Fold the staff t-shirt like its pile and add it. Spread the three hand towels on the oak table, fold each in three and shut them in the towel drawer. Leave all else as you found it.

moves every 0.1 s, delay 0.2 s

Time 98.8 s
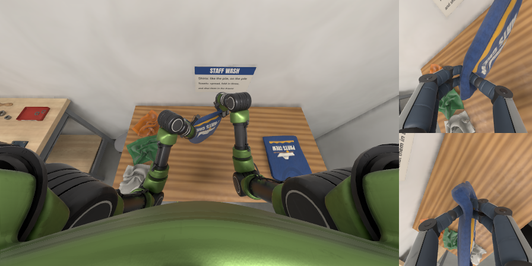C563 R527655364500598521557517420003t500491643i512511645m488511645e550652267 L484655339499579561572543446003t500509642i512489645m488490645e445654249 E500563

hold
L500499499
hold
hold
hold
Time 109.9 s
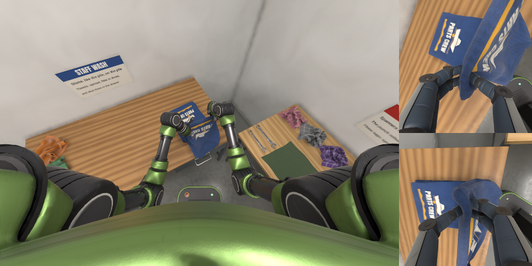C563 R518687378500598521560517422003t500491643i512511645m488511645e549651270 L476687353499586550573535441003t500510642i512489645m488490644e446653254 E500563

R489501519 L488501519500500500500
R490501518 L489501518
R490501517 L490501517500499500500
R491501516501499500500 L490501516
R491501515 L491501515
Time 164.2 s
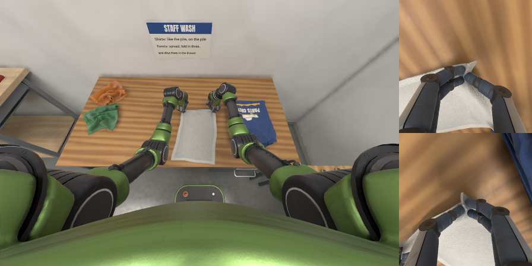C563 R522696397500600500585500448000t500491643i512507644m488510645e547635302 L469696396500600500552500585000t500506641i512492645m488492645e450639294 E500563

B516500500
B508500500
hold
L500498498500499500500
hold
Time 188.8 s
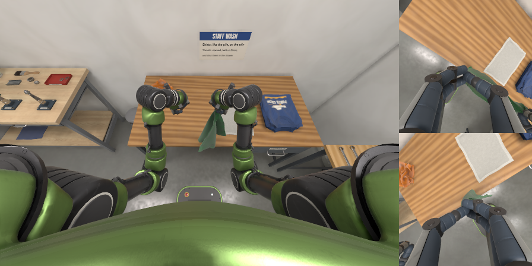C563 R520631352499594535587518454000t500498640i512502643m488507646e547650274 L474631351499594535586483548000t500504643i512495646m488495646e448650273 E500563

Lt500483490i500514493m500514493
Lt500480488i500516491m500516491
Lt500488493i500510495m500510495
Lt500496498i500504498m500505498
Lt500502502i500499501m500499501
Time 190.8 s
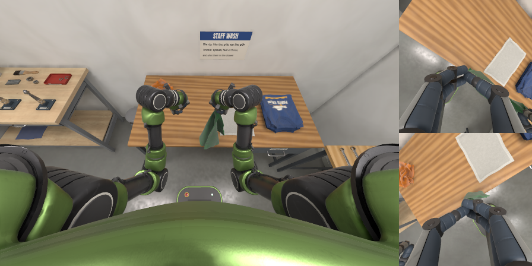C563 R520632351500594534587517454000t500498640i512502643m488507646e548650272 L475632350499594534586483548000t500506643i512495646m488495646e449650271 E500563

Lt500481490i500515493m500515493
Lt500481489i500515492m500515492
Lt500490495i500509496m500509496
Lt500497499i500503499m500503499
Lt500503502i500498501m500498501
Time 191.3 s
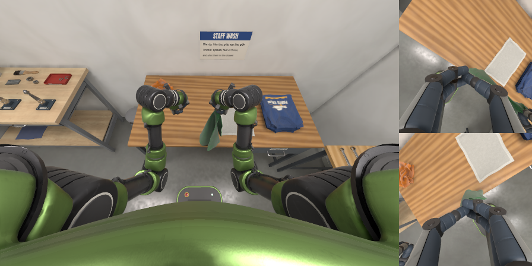C563 R520632351500594534587517454000t500498640i512502643m488507646e548650272 L475632350499594534586483548000t500501641i512497644m488497644e449650271 E500563

Lt500505502i500497501m500497501
Li500497501
hold
Lt500501500i500501500
Lt500490495i500508496m500508496
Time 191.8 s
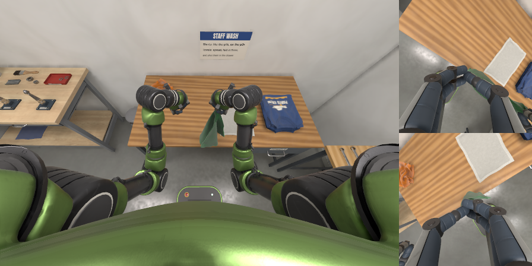C563 R520632351500594534587517454000t500498640i512502643m488507646e548650272 L475632350499594534586483548000t500506643i512494646m488495646e449650271 E500563

Lt500482490i500515493m500515493
Lt500481489i500515492m500515492
Lt500490495i500509496m500509496
Lt500497499i500503499m500503499
Lt500503502i500498501m500498501
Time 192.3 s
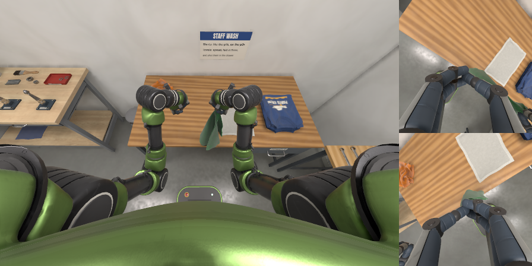C563 R520632351500594534587517454000t500498640i512502643m488507646e548650272 L475632350499594534586483548000t500501641i512498644m488498644e449650271 E500563

Lt500505502i500496501m500496501
Li500497501m500497501
hold
Lt500495498i500504498m500504498
Lt500486493i500512495m500512495
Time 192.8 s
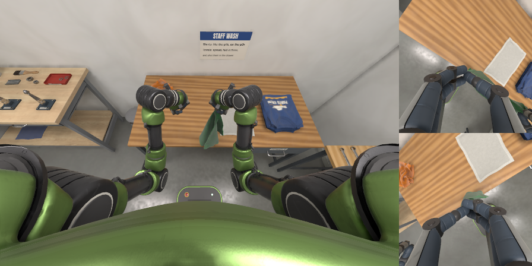C563 R520632351500594534587517454000t500498640i512502643m488507646e548650272 L475632350499594534586483548000t500506643i512494646m488494646e449650271 E500563

Lt500480488i500517491m500517491
Lt500486492i500512494m500512494
Lt500493496i500506497m500506497
Lt500500501i500501500m500501500
Lt500506503i500496502m500496502
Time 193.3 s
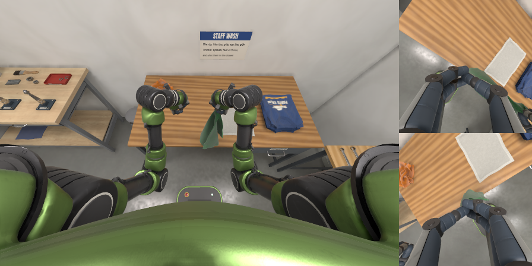C563 R520632351500594534587517454000t500498640i512502643m488507646e548650272 L475632350499594534586483548000t500501641i512498644m488497644e449650271 E500563

Lt500505502
hold
Lt500501500i500499500m500499500
Lt500493496i500506497m500506497
Lt500488494i500509495m500510495
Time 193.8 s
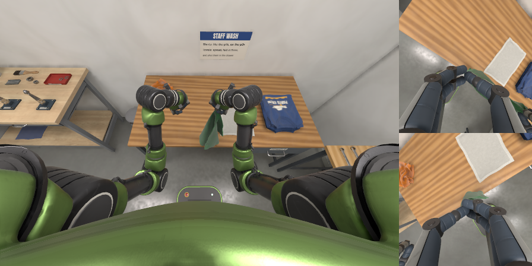C563 R520632351500594534587517454000t500498640i512502643m488507646e548650272 L475632350499594534586483548000t500506644i512494646m488494646e449650271 E500563

R499502500 L497502500t500485492i500512494m500513494
R497505502499500500500 L494505500499499500500t500488493i500510495m500510495
R494510505498500500500 L489509501498499500500t500493496i500506497m500506497
R492513507497500500500 L485513502497498499500t500504501i500497500m500497500
R490517509496500500500 L480517503497498499500t500514503i500489502m500488502
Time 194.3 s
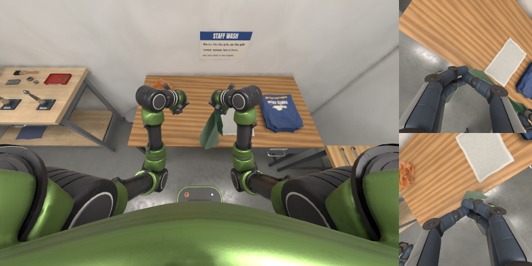C563 R520632351500594534587517454000t500498640i512502643m488507646e548650272 L474632351499594534586483549000t500502641i512497644m488497644e449650270 E500563

R488521510496500500500 L476520504497497499500t500512504m500490503
R487523511496500500500 L474522504496497499500t500513503i500488502m500488502
R487525511496500500500 L473523505496497500500t500507501i500493501m500494501
R488525511495500500500 L473523505496497500500t500507500i500493500m500493500
R489526511495500500500 L473523505496497500500t500504500i500496500m500496500
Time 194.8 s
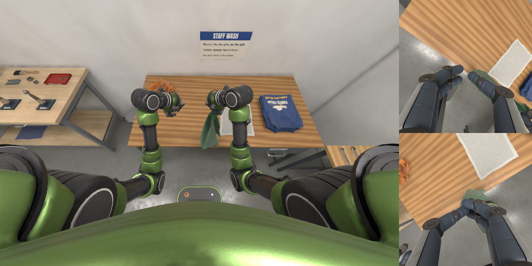C563 R516640355500596529587514453000t500498640i512502643m488507646e547650272 L466640352499596529584485552012t500515645i512486646m488486647e446651267 E500563

R489526511496500500500 L473523504496497499500t500506500i500494500m500493500
R489526511496500500500 L472523504495497499500t500503500i500496500m500496499
R489526511497500501500 L472524504495497499500t500506500i500494500m500494500
R490526511496500501500 L472523505496497499500t500503500i500496500m500497500
R491527510 L473523505496497500500t500506500i500494500m500494500
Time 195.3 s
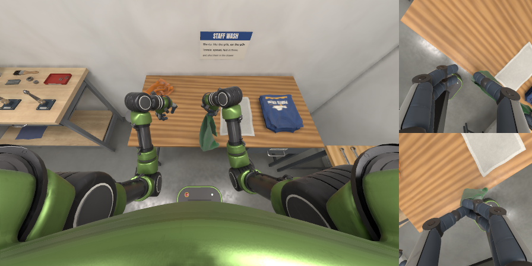C563 R511651360500598522587511452000t500498640i512502643m488507646e546650273 L454650354499597523582487556029t500524645i512478647m488478647e443652264 E500563

R491526510497500500500 L474523505496498500500t500503500i500497500m500496500
R492524509497500500500 L477521504496498500500t500505500i500495500m500494500
R493521508497500500500 L479518503497498500500
R495517506 L483514502498498500500t500504500i500496500m500496500
R497513504498500500500 L487511502498498500500
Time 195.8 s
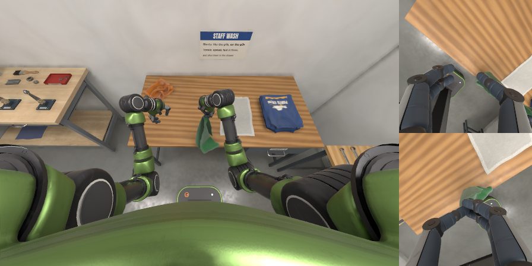C563 R507662365500599517587508452000t500498640i512502643m488507646e545649274 L443659357500599517579490560042t500530645i512471647m488471647e441652264 E500563

R498508502
L497503500
L499500499500500500500
hold
hold
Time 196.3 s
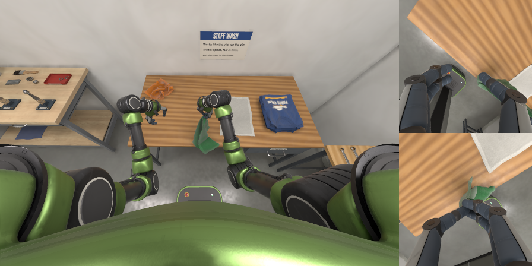C563 R505668367500599514587507452000t500498640i512502643m488507646e545649275 L438664357500599514578492562049t500534645i512467647m488467647e440652264 E500563

hold
hold
L501499499
R502499498 L502499499
hold
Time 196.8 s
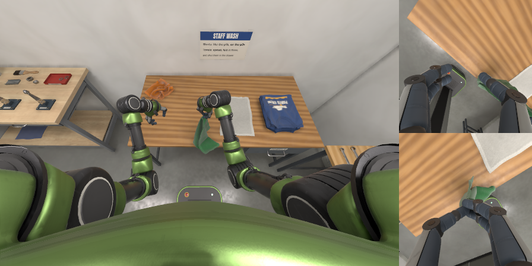C563 R505668367500599514587507452000t500498640i512502643m488507646e545649275 L438664357500599514578491562049t500534645i512467647m488467647e440652264 E500563

hold
R501499499
hold
hold
hold
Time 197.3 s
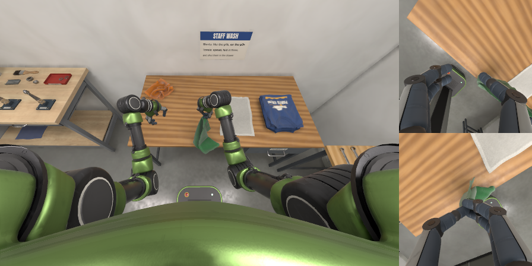C563 R505668367500599514587507452000t500498640i512502643m488507646e545649275 L438664358500599514578491562049t500534645i512467647m488467647e440652264 E500563

B501502500
B507507500
L500499499 B515515500
B523524500
B530531500
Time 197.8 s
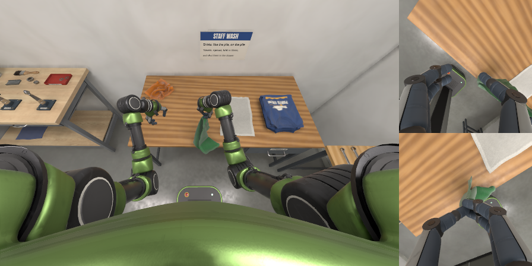C563 R505668367500599514587507452000t500498640i512502643m488507646e544649276 L438664358499599514578492562049t500534645i512467647m488467647e439652265 E500563

B537537500
B541542500
B544546500
B545547500
B545547500
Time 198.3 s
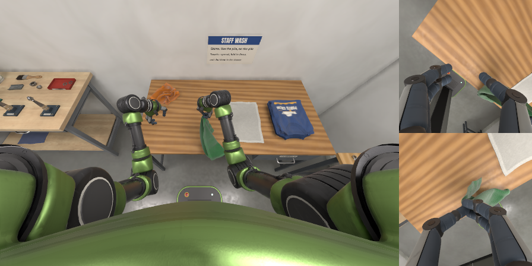C563 R505668368500599514587507452000t500498640i512502643m488507646e545649276 L438664358500599514578492562049t500534645i512467647m488467647e439652265 E500563

B544545500
B541542500
B536537500
B530532500
B524525500
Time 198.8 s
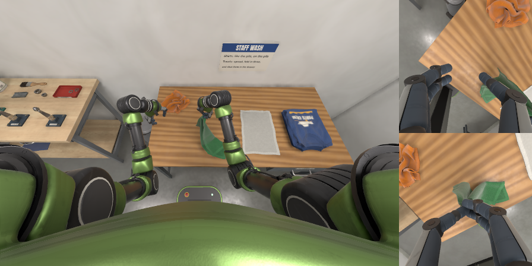C563 R506668367500599514587507452000t500498640i512502643m488507646e546649275 L438664357500599514578491562049t500534645i512467647m488467647e441652264 E500563

B516516500
B508507500
hold
hold
hold
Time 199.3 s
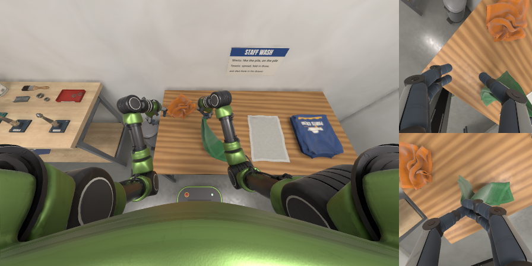C563 R507668366500599514587507452000t500498640i512502643m488507646e547649273 L439664356500599514578491562049t500534645i512467647m488467647e442652262 E500563

hold
hold
hold
R500501499 L500501499
R502505497e500506500 L502505497e500506500
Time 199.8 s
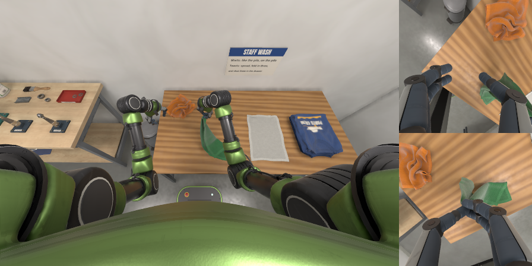C563 R505668367500599514587507452000t500498640i512502643m488507646e544649276 L438664358500599514578491562049t500534645i512467647m488467647e439652265 E500563

R502512497e500514501 L502512497e500514501
R502521498e500522501 L502520498e500522501
R501528499e500526501 L501528499e500526500
R500533500e500528499 L500533500e500528499
R500532500e500528500 L500532499e500528499
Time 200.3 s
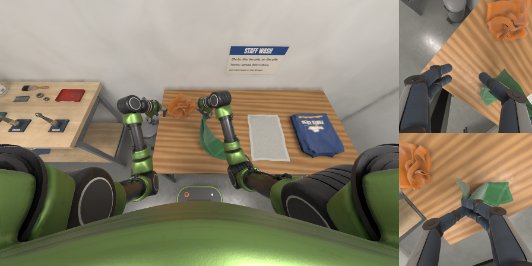C563 R505668367500599514587507452000t500498640i512502643m488507646e545649275 L438664357500599514578491562049t500534645i512467647m488467647e440652264 E500563

R500529499e500528500 L500529499e500528500
R500527498e500527500 L500528498e500527500
R501525498e500526501 L501525498e500527501
R501526498e500526501 L501526498e500526501
R501525499e500526501 L501525499e500526502
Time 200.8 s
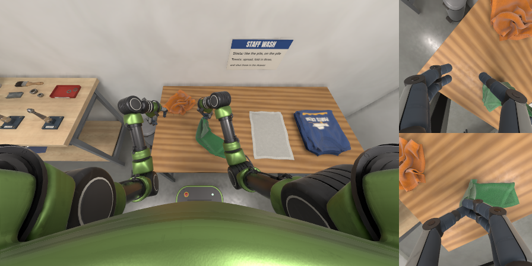C563 R506670367500599514587507452000t500498640i512502643m488507646e545650274 L438666357500599514578491562049t500534645i512467647m488467647e440653263 E500563

R500526499e500526501 L500526499e500526502
R500525499e500526502 L500525499e500526502
R500525499e500526501 L500525499e500526502
R501523499e500526502 L501523499e500526502
R501519499e499525504 L501518499e499525505
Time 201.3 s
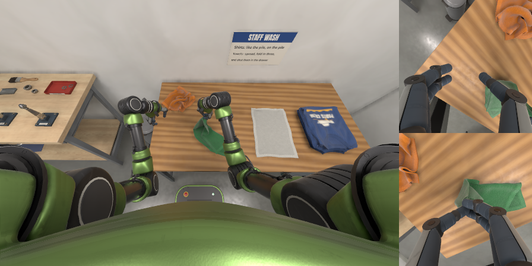C563 R505670367500599514587507452000t500498640i512502643m488507646e545649275 L438666357500599514578492562049t500534645i512467647m488467647e440652263 E500563

Re499517504 L501511499e499517504
hold
hold
hold
hold
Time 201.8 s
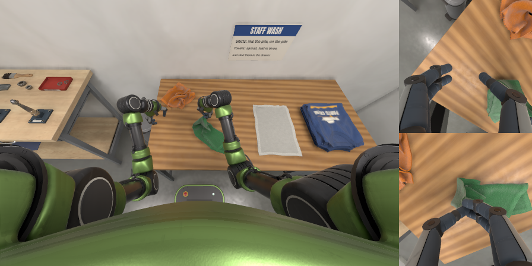C563 R506668367500599514587507452000t500498640i512502643m488507646e545649275 L438664357500599514578491562049t500534645i512467647m488467647e440652264 E500563

hold
R499503501
R497507504
R494512507
R492515509499500500500
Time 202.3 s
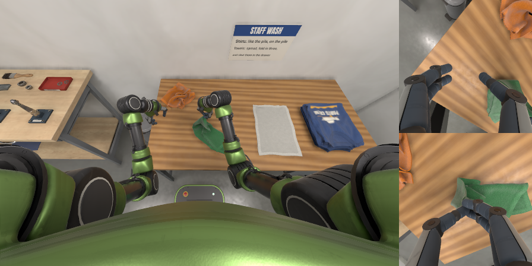C563 R505668367500599514587507452000t500498640i512502643m488507646e545649275 L438664357500599514578491562049t500534645i512467647m488467647e440652264 E500563

R490519512
R488522515499500500500
R487525517499500500500
R487525518499500500500
R487525518499500500500
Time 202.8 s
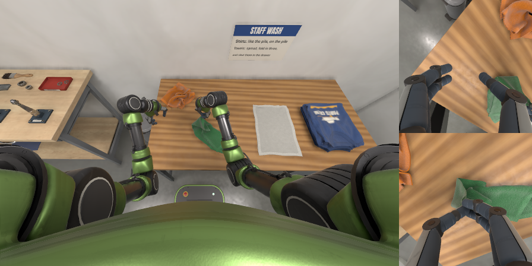C563 R502675372500599513587506451000t500498640i512502643m488507646e544648278 L438664357500599514578491562049t500534645i512467647m488467647e440652264 E500563

R486525518499500500500
R486525518
R486525518
R486525518
R486525518
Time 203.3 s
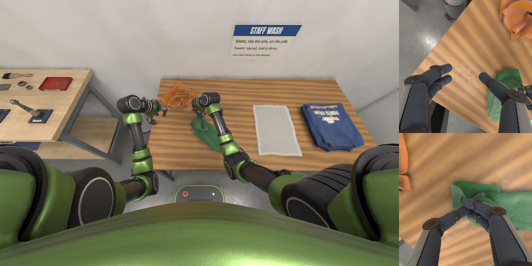C563 R496685379500599511587505451000t500498640i512502643m488507646e540645285 L438664357500599514578491562049t500534645i512467647m488467647e440652264 E500563

R486524518
R486523518500500501500
R487520517
R489518515
R491514511
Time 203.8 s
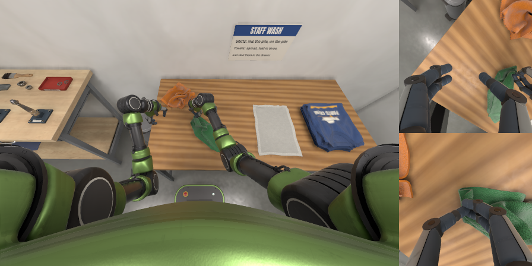C563 R490696387500599510587505451000t500498640i512502643m488507646e536640292 L438664357500599514578491562049t500534645i512467647m488467647e440652264 E500563

R494510508
R496506504
hold
hold
hold
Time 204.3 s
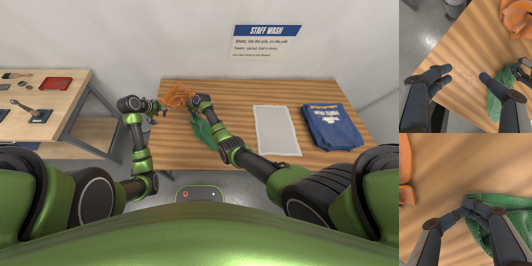C563 R486702392500599510587505451000t500498640i512502643m488507646e533635298 L438664357500599514578491562049t500534645i512467647m488467647e440652264 E500563

hold
R499502501498500500500
R498504503496500500500
R497506505495500500500
R497506505495500500500
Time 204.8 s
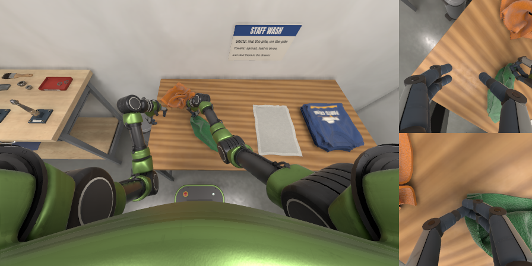C563 R486703393500600510587505451000t500498640i512502643m488507646e533635299 L438664357500599514578491562049t500534645i512467647m488467647e440652264 E500563

R497504503t500509496i500493497m500488494
R499503501498500500500t500497502i500503501m500498499
Rt500488505i500510503m500505501
Rt500487505i500510503m500506501
Rt500488504i500510503m500507502
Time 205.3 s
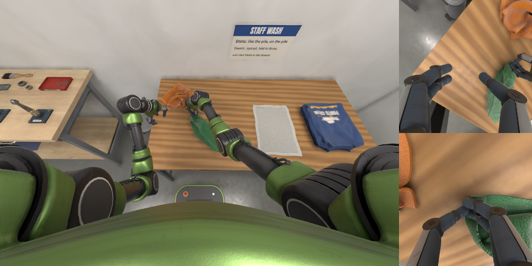C563 R484704395500600504587502451000t500498641i512503644m488507646e531629305 L438664357500599514578491562049t500534645i512467647m488467647e440652264 E500563

Rt500493501i500511502m500510502
Rt500497500i500511502m500510502
Ri500510501m500510502
Rm500509502
Rt500498500i500508501m500510502
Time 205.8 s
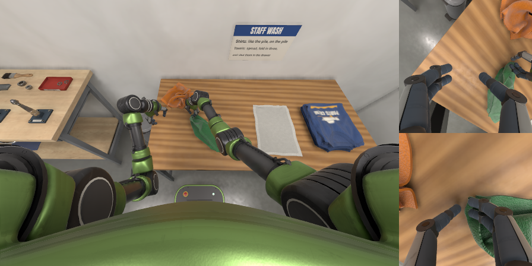C563 R484704395500600503587502451012t500483646i512513646m488512645e531629306 L438664357500599514578491562049t500534645i512467647m488467647e440652264 E500563

Ri500507501m500509502
Rt500496500i500509501m500511502
hold
Rt500495500i500508501m500511502
Ri500506500
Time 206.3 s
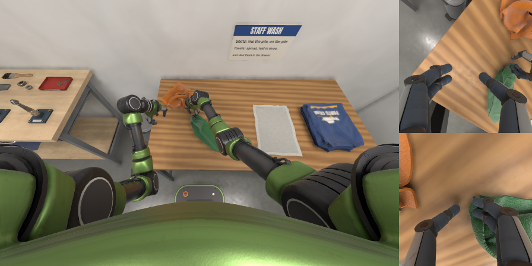C563 R484704395500600503587502451023t500481646i512522647m488520646e531629306 L438664357500599514578491562049t500534645i512467647m488467647e440652264 E500563

Rt500495500i500507500m500511501
Ri500506500m500510501
Rt500495500i500507500m500512501
hold
R502502498
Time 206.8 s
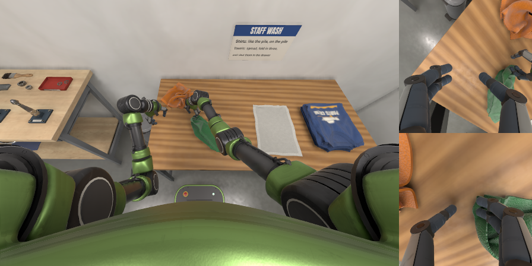C563 R484704395500600503587501451037t500474646i512529647m488528646e531629306 L438664357500599514578491562049t500534645i512467647m488467647e440652264 E500563

R502496498i500502500m500506501
R502489498i500500501m500505501
R502480498i500499500m500503501
R502472498t500502499i500501500m500502500
R505467497t500506498i500497499m500495499
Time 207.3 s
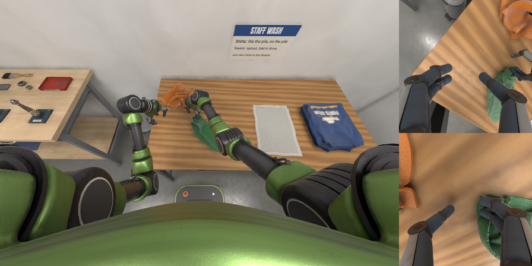C563 R484703394500600503587501451046t500471646i512533647m488534647e531629305 L438664357500599514578491562049t500534645i512467647m488467647e440652264 E500563

R510465496499501500500t500497500i500498500
R521465494
R533466490498502500500t500494501i500501500m500499500
R545470487i500501500m500501500
R552473484498502500500t500497500i500502500m500502500
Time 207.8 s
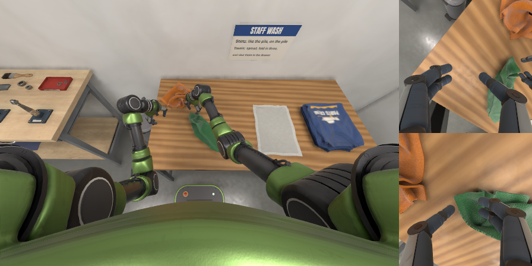C563 R487690394500600503587501451044t500470645i512531647m488531646e533632302 L438664357500599514578491562049t500534645i512467647m488467647e440652264 E500563

R555480483
R555486482498502500500
R553492482
R550496483499502500500
R549499482499502500500
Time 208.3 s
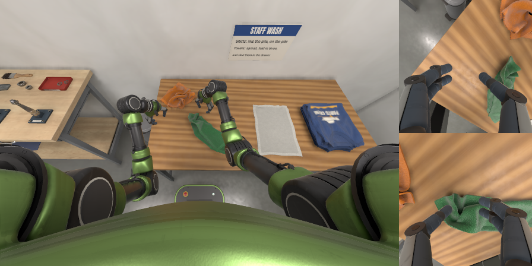C563 R505681389500600501586501449049t500466646i512533647m488532646e542639295 L438664357500599514578491562049t500534645i512467647m488467647e440652264 E500563

R548500482499502500500
R548500481500502499500
R546499481500502499500
R542499482500502499500
R536500484499502500500
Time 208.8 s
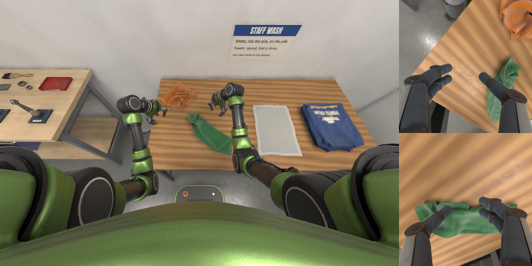C563 R526679382500600500584500446050t500466646i512533647m488533646e550644288 L438664357500599514578491562049t500534645i512467647m488467647e440652264 E500563

R529500487
R522500490500501500500
R514499494
hold
hold
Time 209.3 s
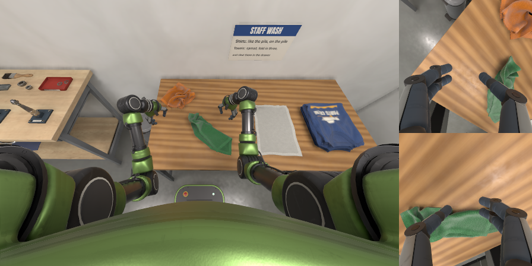C563 R542679375500600500583500444050t500466646i512533647m488533646e555647282 L438664357500599514578491562049t500534645i512467647m488467647e440652264 E500563

hold
hold
L505499497
L511499496
L517500494499501500500
L521500493
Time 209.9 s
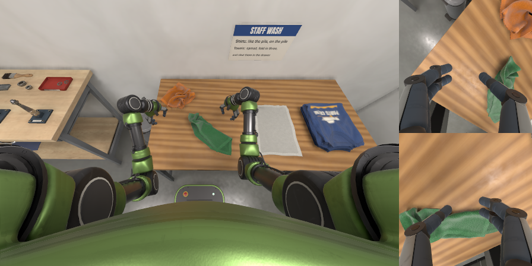C563 R544679375500600500583500444050t500466646i512533647m488533646e556647282 L438664357500599514578491562049t500534645i512467647m488467647e440652264 E500563

L526501491498502500500
L530502490
L534503489498502500500
L537504488498502500500i500501500m500501500
L541505487498502500500t500499500
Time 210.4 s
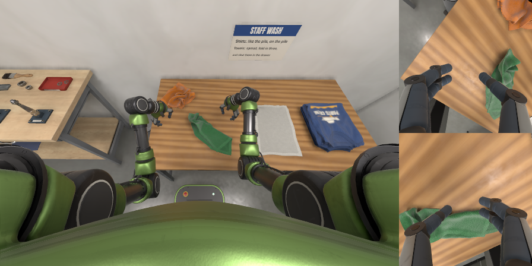C563 R544679375500600500583500444050t500466646i512533647m488533646e555647282 L447664355500599512579493561049t500534645i512467647m488467647e442652262 E500563

L545507485498503500500t500500501
L548509484497503500500t500499500
L550510484497503500500
L552512484497503500500t500499500
L552514483497503500500t500499500i500501500m500501500
